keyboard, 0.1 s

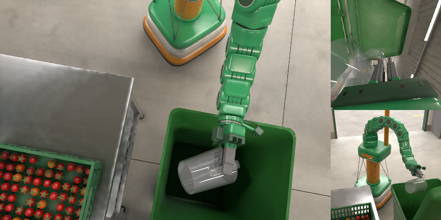R 168 718 -42, -19 -17 -97, 30 -95 11, 13. Camera 983, 0 98 17, 100 0 0

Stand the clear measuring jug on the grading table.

> x12
